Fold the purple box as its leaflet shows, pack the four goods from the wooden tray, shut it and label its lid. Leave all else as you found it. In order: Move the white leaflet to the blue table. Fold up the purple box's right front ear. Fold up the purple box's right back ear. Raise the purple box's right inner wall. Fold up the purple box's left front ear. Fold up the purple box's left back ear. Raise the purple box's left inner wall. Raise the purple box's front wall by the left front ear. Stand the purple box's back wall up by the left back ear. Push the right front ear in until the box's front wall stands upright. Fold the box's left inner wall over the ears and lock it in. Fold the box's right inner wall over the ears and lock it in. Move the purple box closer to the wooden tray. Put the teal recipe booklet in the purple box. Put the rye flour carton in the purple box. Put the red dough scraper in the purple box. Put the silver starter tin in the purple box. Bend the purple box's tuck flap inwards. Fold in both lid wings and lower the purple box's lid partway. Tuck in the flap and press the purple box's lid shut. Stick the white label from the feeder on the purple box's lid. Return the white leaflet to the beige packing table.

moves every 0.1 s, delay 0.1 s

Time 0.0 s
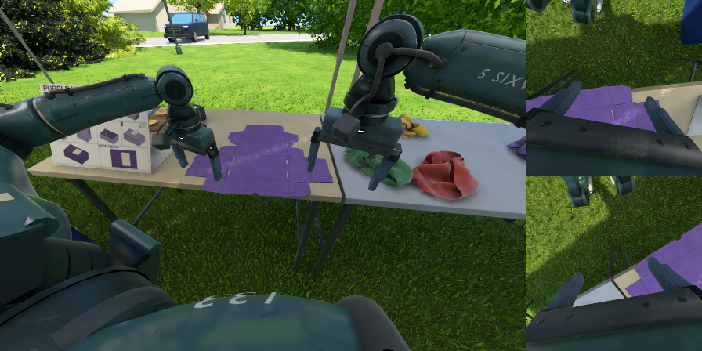C542 R538560318500600500411500545110e595518270 L457578343501600501411500546110e390534309 E527541

hold
R500499500 L500498500
R500494500e500494500 L500494500e500494500
R500488500e500488500 L500489500e500488500
R500484500e500483500 L500484500e500483500
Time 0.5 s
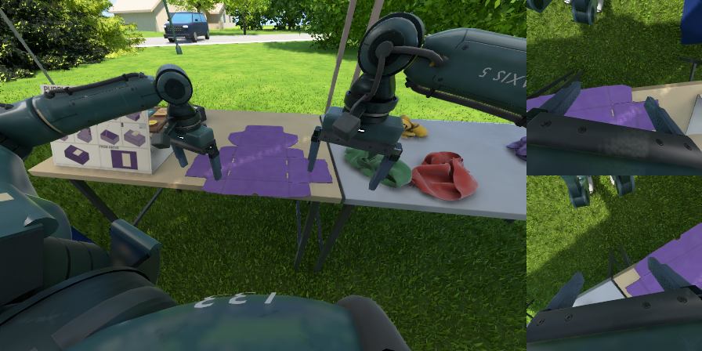C542 R538560318500600500411500545110e595518270 L457577343501600501411500546110e390535309 E527541

R500480500e500481500 L500480500e500481500
R500476500e499478500 L500476500e500479500
R500476500e499478500 L500476500e500479500
R500478500e500479500 L500478500e500480501
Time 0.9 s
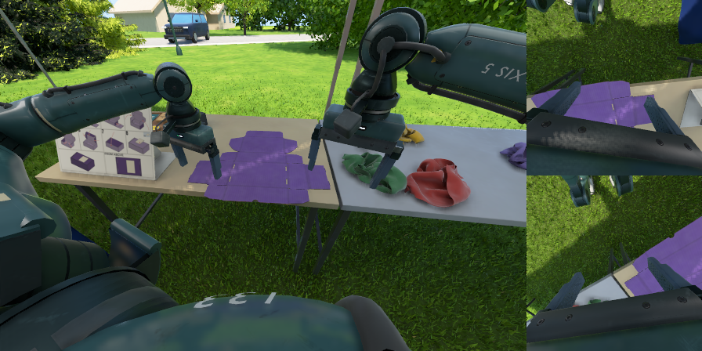C542 R538559318500600500411500545110e595518270 L457576343501600501411500546110e391535309 E527541

R500479500e500479500 L500479500e500479500
R500480500e500480500 L500480500e500479500
R500481500e500481500 L500481500e500480500
R500481500e500481500 L500481500e500481500
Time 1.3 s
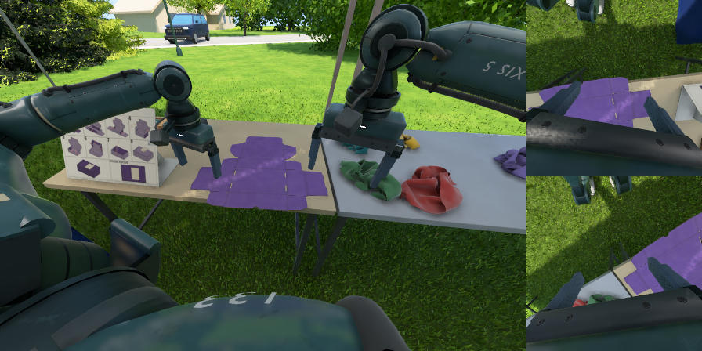C542 R538558318500600500411500545110e595518270 L457576343501600501411500546110e391535310 E527541

R500482500e500481500 L500481500e500482500
R500482500e500481500 L500482500e500481500
R500481500e500481500 L500482500e500481500
R500482500e500482500 L500481500e500481500
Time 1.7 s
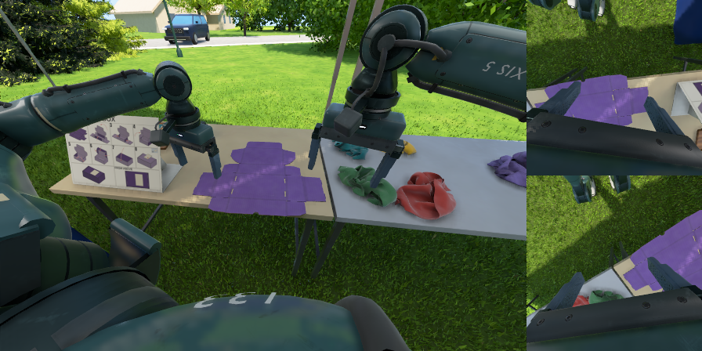C542 R538559318500600500411500545110e595518270 L457576343501600501411500546110e391535309 E527541

R500481500e500482500 L500481500e500482500
R500482500e500482500 L500482500e500482500
R500482500e500482500 L500483500e500482500
R500483500e500482500 L500483500e500482500
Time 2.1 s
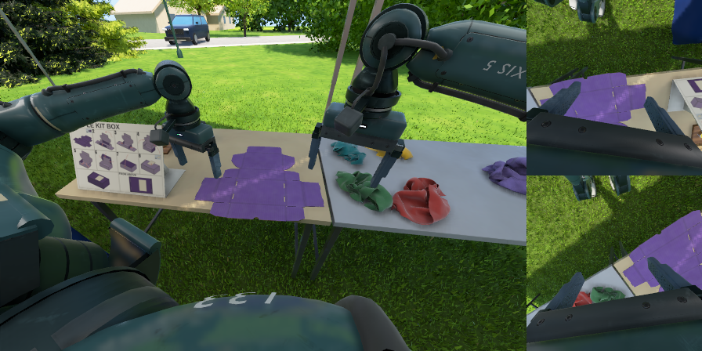C542 R538558318500600500411500545110e595517270 L457576343500600501411500546110e391533309 E527541

R500483500e500482500 L500482500e500482500
R500482500e500482500 L500482500e500482500
R500482499e500482500 L500482500e500482500
R500484500e500483500 L500484500e500482500
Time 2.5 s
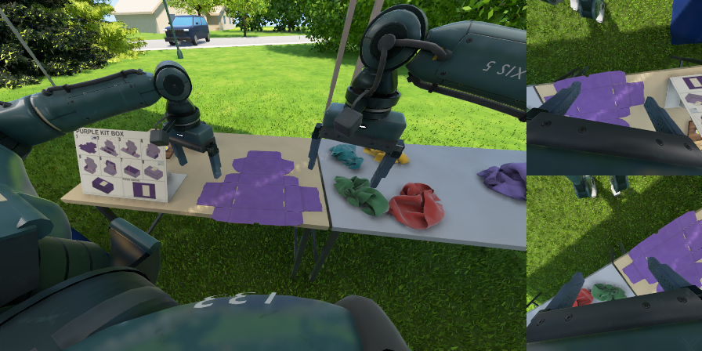C542 R538558318500600500411500545110e595518270 L457576343501600501411500546110e391534309 E527541

R500488500e501485501 L500488500e500484500
R500493500e501491501 L500494500e500490500
hold
L500500500
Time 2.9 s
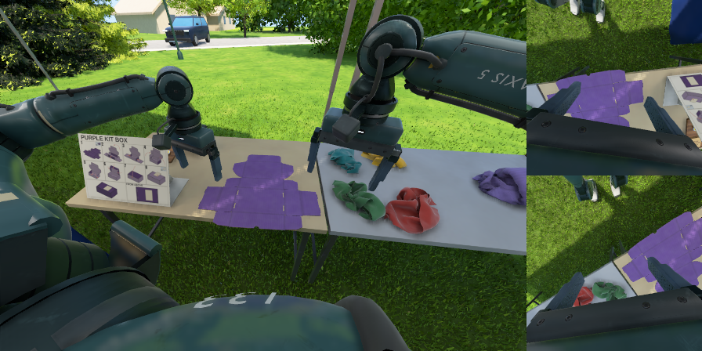C542 R538561318500600500411500545110e595518270 L457578343501600500411500546110e390534309 E527541

hold
R500499500
hold
E508500
E532500
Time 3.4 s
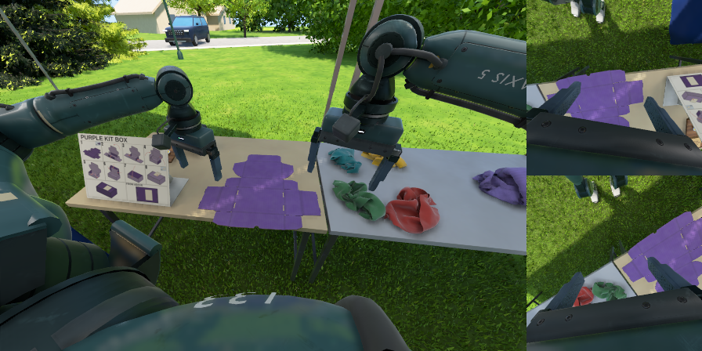C542 R538560318500600500411500545110e595518270 L458578343501600501411500546110e391534310 E527541

E565500
E596500
E613500
E611499
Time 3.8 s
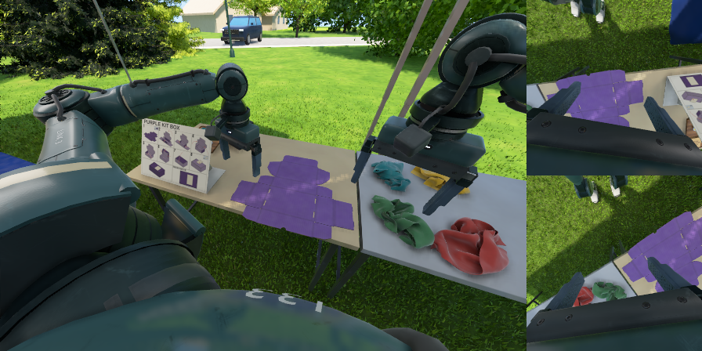C542 R566560299500600500432500574110e603518234 L500578351501600500433500574110e425534342 E547541

E590499
E556500
hold
hold
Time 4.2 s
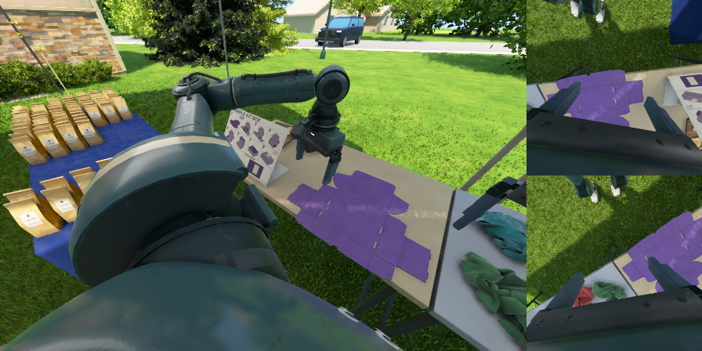C542 R584560276500600500457500590110e599518203 L536578345501600500458500591110e462534359 E565541

hold
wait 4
L501500500
L503501501500501499500
L506502501500502497500
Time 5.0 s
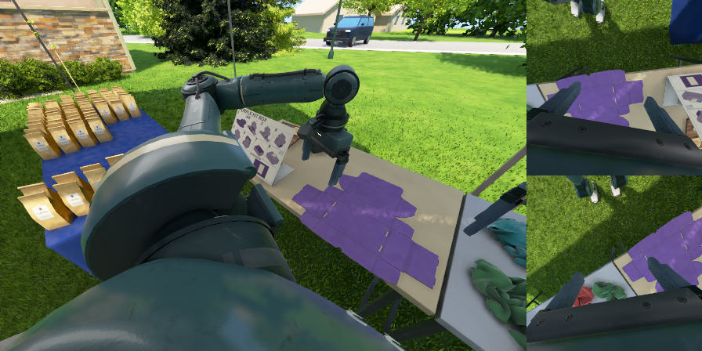C542 R585560274500600500459500591110e599518201 L538578344501600500460500592110e465534360 E566541

L510502502500503495500
L513502502500505494500
L516503503500506493500
L519504504501506491500
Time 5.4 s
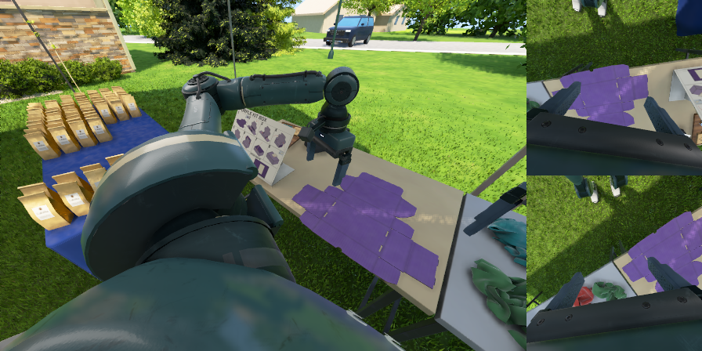C542 R585560274500600500459500591110e599518201 L543579345509600500466503594110e465534360 E566541

L522504505502507489500
L525503506502509488500
L527502507503510487500e501497499
L529502508505511486500
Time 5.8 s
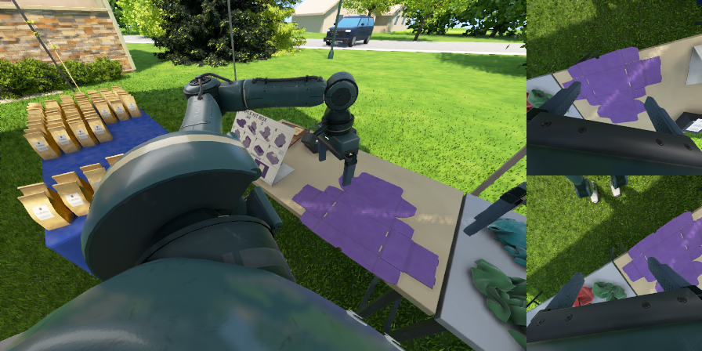C542 R585560274500600500459500591110e599518201 L552580347523597500476506597110e466535360 E566541

L531500509506513484500
L532499510507514483500
L533496511509514482500
L534494511512515482500
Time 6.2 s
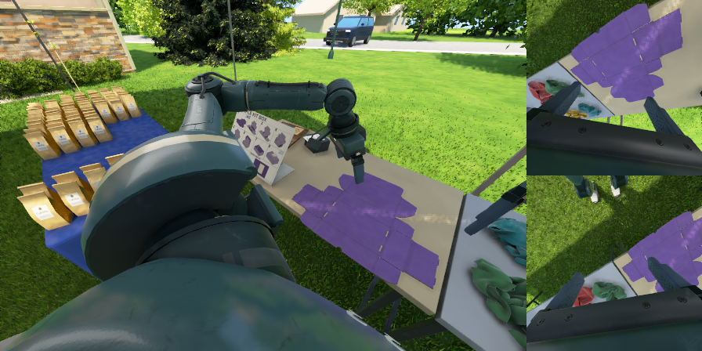C542 R585560274500600500459500591110e599518201 L566580351545589501496500600110e466534360 E566541

L534493511514516481500e502498500
L533490510515517480500e502497500
L531486510517517480500
L529484509520517479500
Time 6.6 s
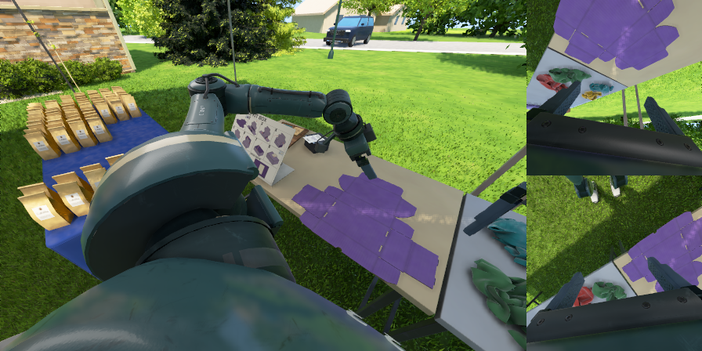C542 R585560274500600500459500591110e599518201 L581577355569572504518478596110e468535361 E566541

L527480507523518478500
L525476504525518477500e502500500
L523471500527518476500e504499501
L520465494530518475500e505498500
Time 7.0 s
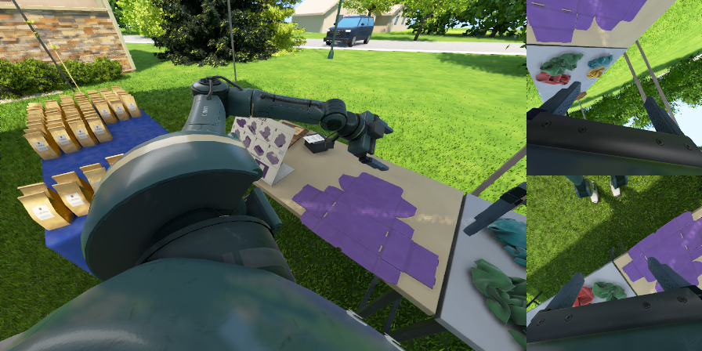C542 R585560274500600500459500591110e599518201 L593568358590544502528440575110e469535361 E566541

L516461486532519474500
L512456475534522473500
L505457465536524473500
L499463458535525475500
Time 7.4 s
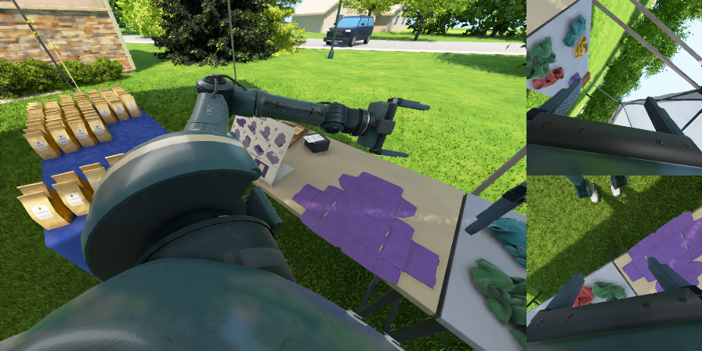C542 R585560274500600500459500591110e599518201 L600549350598504481509403523110e472535361 E566541

L493472453534526478500
L487483453532526481500
L483494454531527484500e510499501
L479505459531526487500e510502501
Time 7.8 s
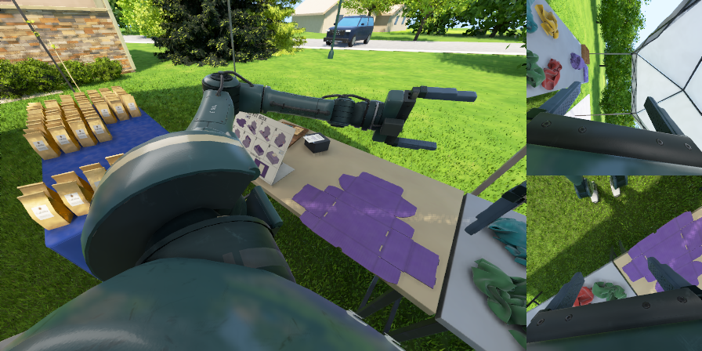C542 R585560274500600500459500591110e599518201 L596538329582493443475406475110e476533362 E566541

L477516465531526490500e510498500
L475522472530525492500e510497500
L474527480530524495500e509498500
L474532489529523498500e510498500
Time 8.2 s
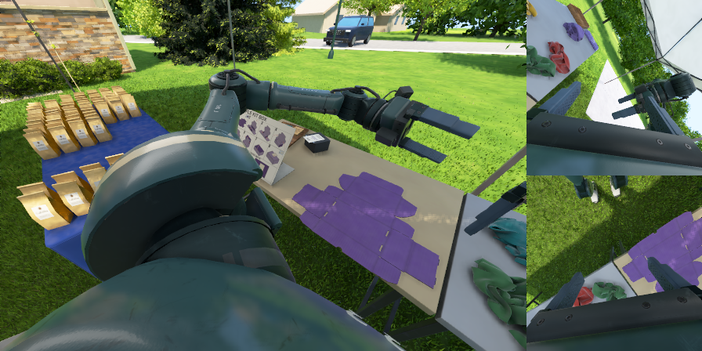C542 R585560274500600500459500591110e599518201 L587544316558512419450427453110e479533362 E566541

L475535499529522500500e510500500
L477535507528520501500e510500500
L478534514527518503500e509500500
L479531519526516505500e509497499
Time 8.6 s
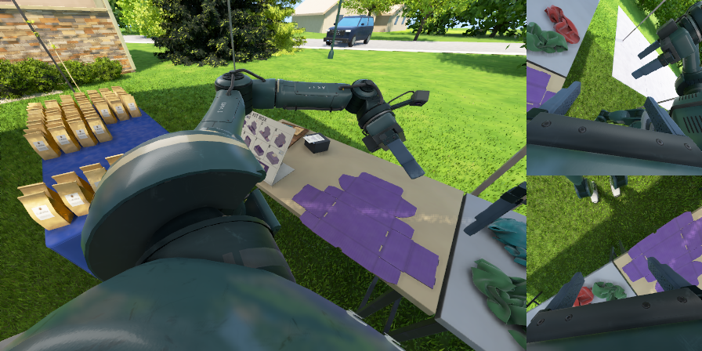C542 R585560274500600500459500591110e599518201 L576560315530548418432451446110e483533362 E566541

L481527524525514506500e508497499
L483522527524512506500e507500500
L484518529522511507500e508500500
L486516530521509507500e508498499
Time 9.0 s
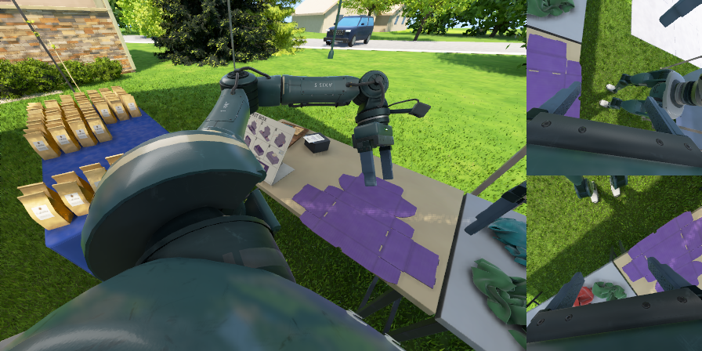C542 R585560274500600500459500591110e599518201 L567572326509578438423467446110e486533361 E566541

L488511530519507507500e506499499
L489506529517505507500e506499499
L489505526516504506500e504500500
L491503523514504506500e505501500
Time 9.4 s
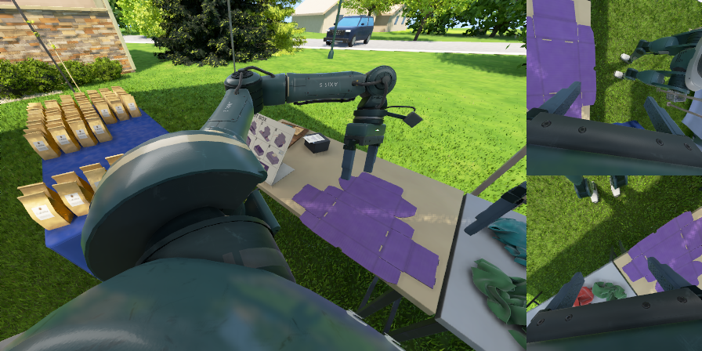C542 R585560274500600500459500591110e599518201 L561576339495593463420474446110e489532361 E566541

L492501521512503506500
L494500518510502505500
L495499514508501503500
L496499511506500502500
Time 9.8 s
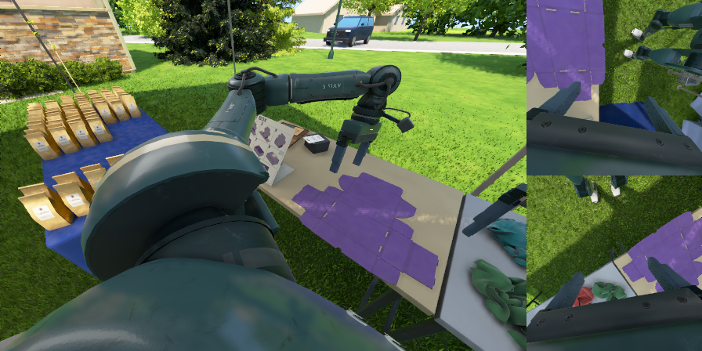C542 R585561274500600500459500591110e599518201 L558578349486597481419478446110e491532361 E566541

L497499507504500502500
L499499504
L500500502501500501500
L500500500
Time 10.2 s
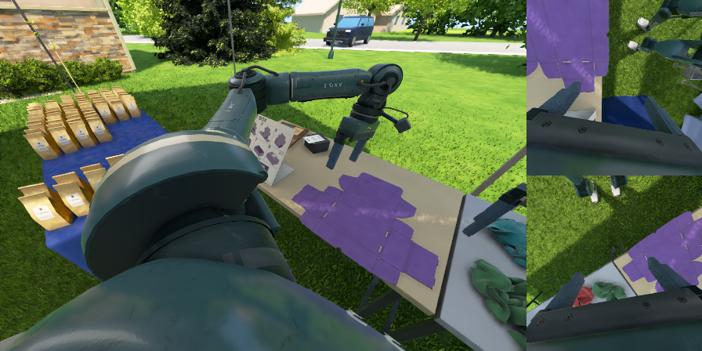C542 R585561274500600500459500591110e599518201 L557577352483598487420479444110e491532361 E566541

hold
hold
hold
B500502500
B501504501
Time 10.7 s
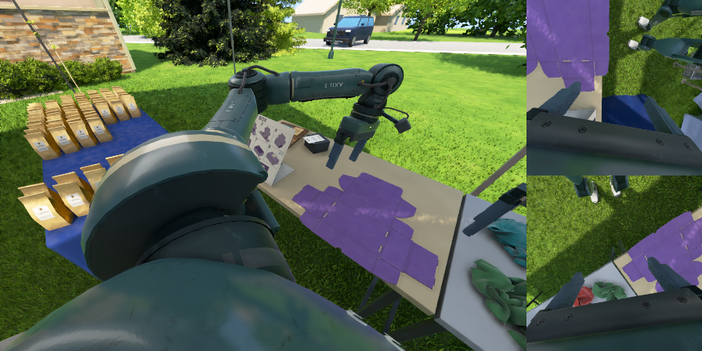C542 R585561274500600500459500591110e599518201 L557577352483598488420479444110e491532361 E566541

B501507502
B501510502
B502513503
B502516503
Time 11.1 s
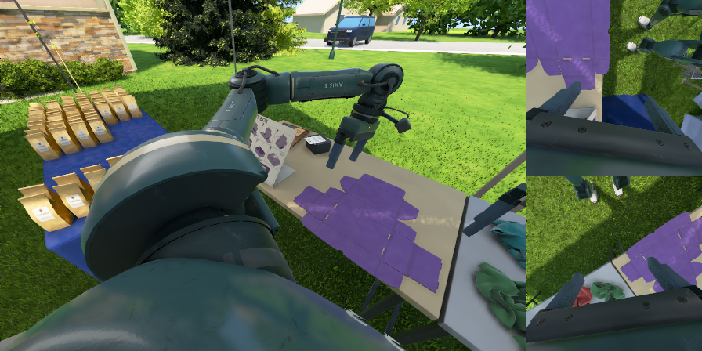C542 R585561274500600500459500591110e599518201 L557577352483598488420479444110e491532361 E566541

B502519504
B503521505
B503523505
B503526505
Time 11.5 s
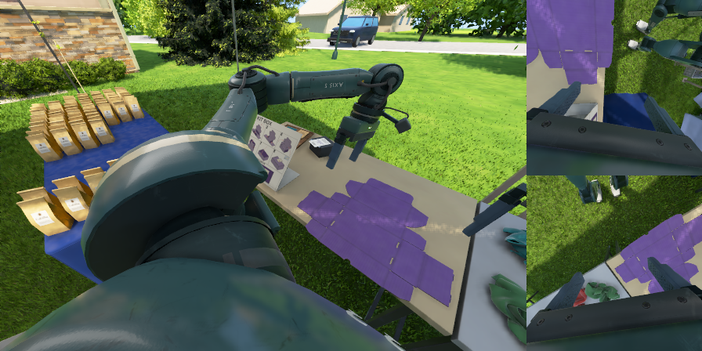C542 R585561274500600500459500591110e599518201 L557577352483598488420479444110e491532361 E566541

B503528506
B504530507
B504532507
B504534507
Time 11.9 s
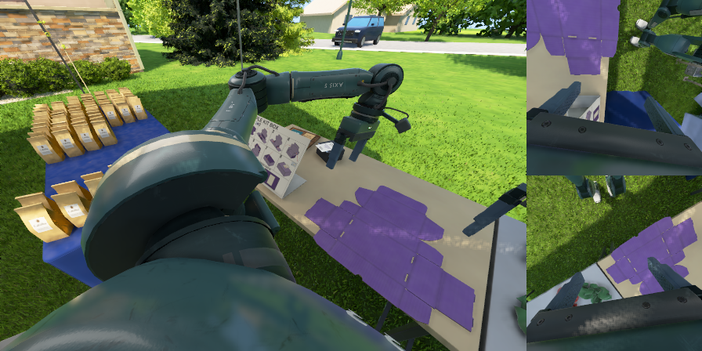C542 R585561274500600500459500591110e599518201 L557577352483598488420479444110e491532361 E566541

B505535507
B505536507
B505537508
B504537508
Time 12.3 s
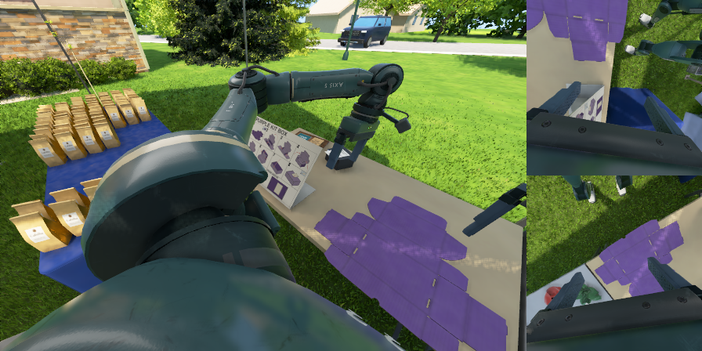C542 R585561274500600500459500591110e599518201 L557577352483598488420479444110e491532361 E566541

B504538508
B505539508
B505539509
B505539509
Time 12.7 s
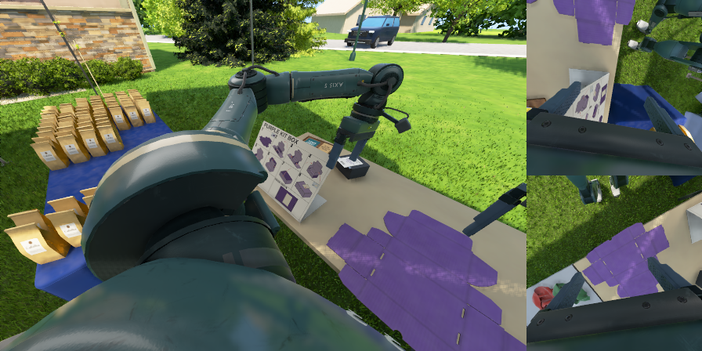C542 R585561274500600500459500591110e599518201 L557577352483598488420479444110e491532361 E566541

B505538508
B505538508
L500500500 B504537508
B504536508
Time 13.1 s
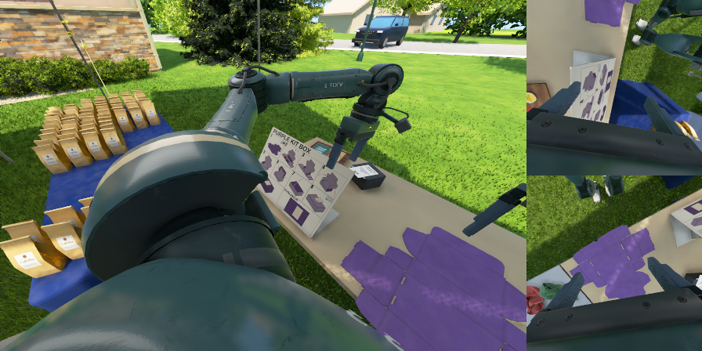C542 R585561274500600500459500591110e599518201 L557577352483598488420479444110e491532361 E566541

B504534507
B505533507
B504532507
B504530506
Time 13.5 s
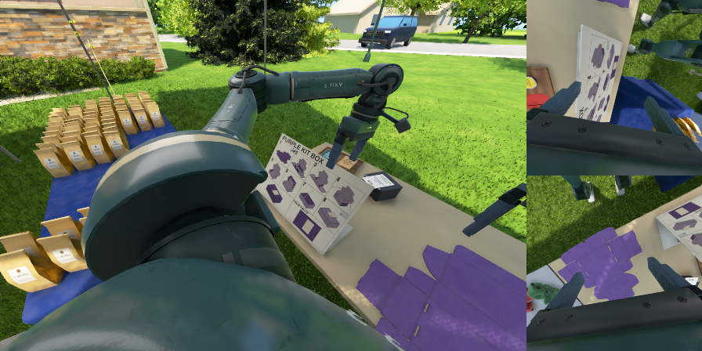C542 R585561274500600500459500591110e598518203 L557577352483598488420479444110e490532363 E566541

B503528506
B503525506
B503523505
B503521504
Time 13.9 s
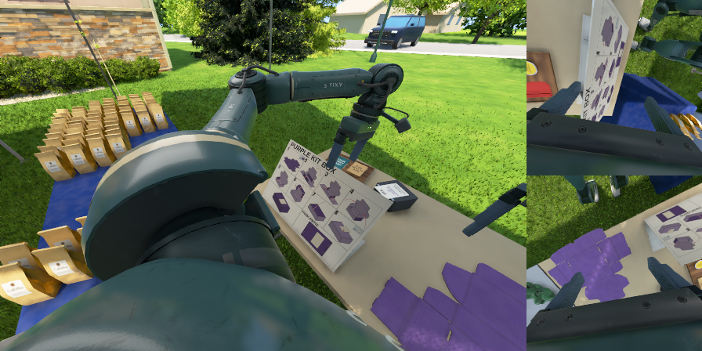C542 R585561274500600500459500591110e599518202 L557577352483598488420479444110e491532362 E566541

B503518504
B502515503
B501513503
B501510502
